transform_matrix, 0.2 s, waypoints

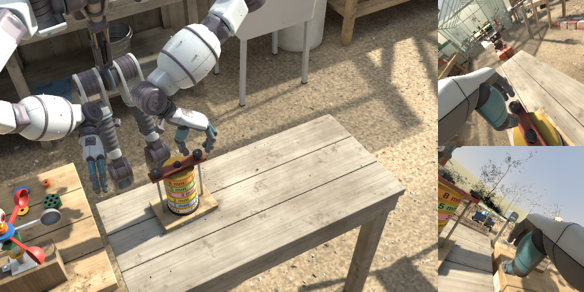R 501 -270 932, 56 -23 -80, 74 -30 61, 50, tips 21 23 153, 33 93 155, 9 93 154. L 628 21 1031, 1 -1 -100, -24 -97 1, 47, tips 21 -24 153, 34 -92 154, 9 -91 155. Base. Camera 1568 -449 2088, -61 36 -71, 55 83 -5
right matrix: 0.372 0.738 0.563 0.501 0.928 -0.296 -0.226 -0.270 0.000 0.606 -0.795 0.932; gripper: 0.050; thumb: 0.021 0.023 0.153; index: 0.033 0.093 0.155; middle: 0.009 0.093 0.154
left matrix: 0.970 -0.245 0.010 0.628 -0.245 -0.970 -0.012 0.021 0.012 0.009 -1.000 1.031; gripper: 0.047; thumb: 0.021 -0.024 0.153; index: 0.034 -0.092 0.154; middle: 0.009 -0.091 0.155
base: 0.000 0.000 0.000

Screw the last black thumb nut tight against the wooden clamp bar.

right matrix: 0.372 0.738 0.562 0.501 0.928 -0.296 -0.226 -0.270 0.000 0.606 -0.795 0.932; thumb: 0.021 0.023 0.154; middle: 0.009 0.094 0.155
left matrix: 0.969 -0.246 0.009 0.629 -0.246 -0.969 -0.012 0.022 0.011 0.009 -1.000 1.026; gripper: 0.036; thumb: 0.021 -0.031 0.153; index: 0.034 -0.086 0.154; middle: 0.009 -0.084 0.155
